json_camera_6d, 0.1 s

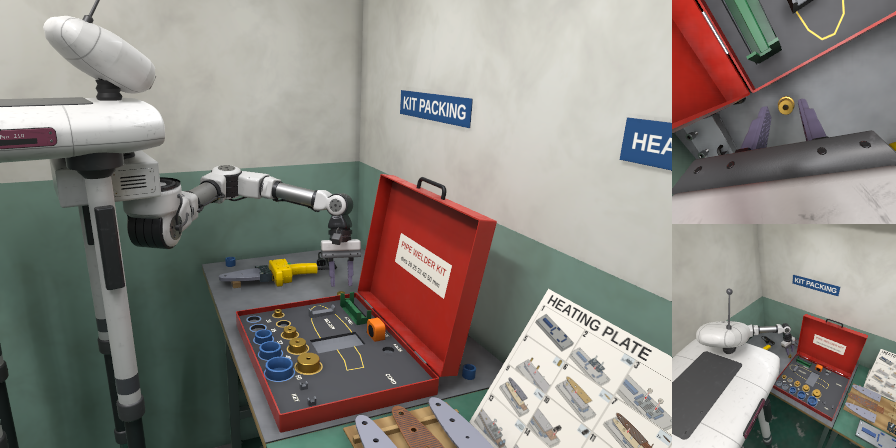R 16 168 1506, 2 100 6, -99 3 -10, 39. Base. Camera 676, 1 -95 -30
{"arm": {"position": [0.016, 0.168, 1.506], "rotation": [0.103, 0.056, -0.993, -0.994, 0.028, -0.101], "gripper": 0.039}, "base": [0.000, 0.000, 0.000]}

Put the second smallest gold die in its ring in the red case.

{"arm": {"position": [0.016, 0.180, 1.510], "rotation": [0.103, 0.056, -0.993, -0.994, 0.029, -0.102], "gripper": 0.039}, "base": [0.000, 0.000, 0.000]}
